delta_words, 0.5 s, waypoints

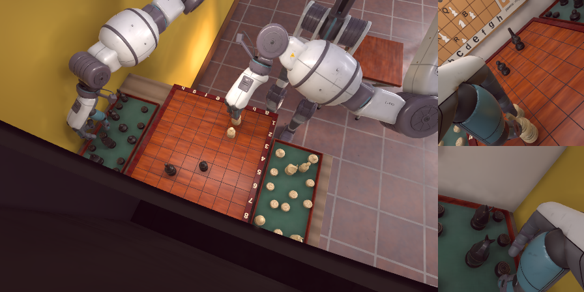R -469 705 352, -1 100 -1, -76 -2 -65, 20, tips 21 30 153, 22 86 155, 9 54 93. L 52 630 387, 0 100 0, 57 0 82, 0, tips 22 -41 153, 24 -69 156, 9 -55 83. Base. Camera 754, -1 93 38, 100 1 0

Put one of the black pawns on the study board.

R left 2 down 24 open 1t500500500i500500500m500500500 L left 1 down 14 near 3 tipaway 0 close 1t501495499i501506498m500501501 B500500500
